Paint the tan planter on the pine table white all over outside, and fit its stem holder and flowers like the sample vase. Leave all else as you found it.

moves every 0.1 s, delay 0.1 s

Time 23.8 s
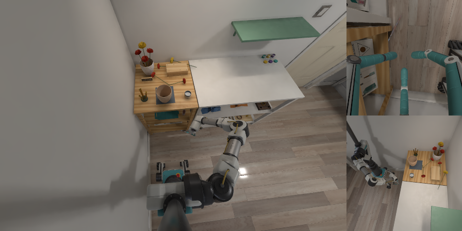C566 R547817343500599513462512408034t500476699i521511699m480512700e601679305

R540563522506500494500
R532559517505500495500
R522553512504500496500
R512544506
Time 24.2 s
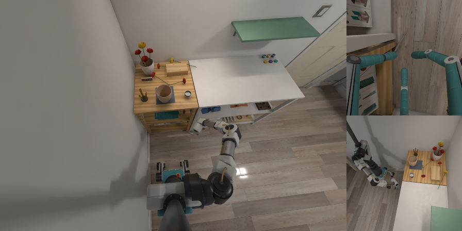C566 R562839351507598518463520409034t500476699i521511699m480512700e595694304

R505535503
R501521500
hold
hold
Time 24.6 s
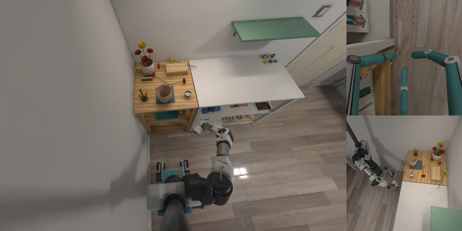C566 R565852353509598520463522410034t500476699i521511699m480512700e588705301

hold
hold
R499500499
R499504498e500507499
